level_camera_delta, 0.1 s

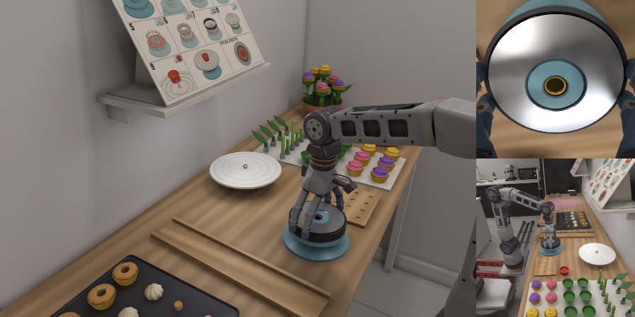R 187 581 766, 0 100 -1, -71 -1 -71, 126, tips 19 -75 145, 18 76 145, -18 76 145, -18 -75 145. Camera 652, -1 47 88, 100 2 0

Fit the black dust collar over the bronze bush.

R500499500500500500494t500504502i500495502m500495502r500506502
